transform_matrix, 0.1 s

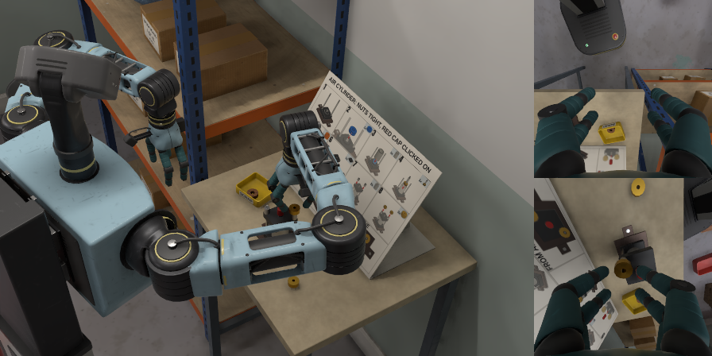R 476 -127 137, 4 7 -100, -85 52 0, 35, tips 18 -26 131, 19 25 131, -19 25 131, -19 -25 131. L 329 134 159, 0 0 -100, 26 96 0, 72, tips 19 44 131, 19 -44 131, -19 -44 131, -19 44 131. Base. Camera -340 -859 1255, 51 51 -69, 71 -70 1
right matrix: -0.520 -0.853 0.039 0.476 -0.851 0.521 0.066 -0.127 -0.077 0.002 -0.997 0.137; gripper: 0.035; thumb: 0.018 -0.026 0.131; index: 0.019 0.025 0.131; middle: -0.019 0.025 0.131; ring: -0.019 -0.025 0.131
left matrix: -0.965 0.262 -0.002 0.329 0.262 0.965 0.001 0.134 0.002 0.000 -1.000 0.159; gripper: 0.072; thumb: 0.019 0.044 0.131; index: 0.019 -0.044 0.131; middle: -0.019 -0.044 0.131; ring: -0.019 0.044 0.131
base: 0.000 0.000 0.000

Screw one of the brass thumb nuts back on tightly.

right matrix: 0.114 -0.993 -0.008 0.465 -0.990 -0.114 0.084 -0.124 -0.084 -0.002 -0.996 0.134
left matrix: -0.965 0.262 -0.002 0.329 0.262 0.965 0.002 0.135 0.002 0.001 -1.000 0.159; index: 0.019 -0.045 0.131; ring: -0.019 0.045 0.131
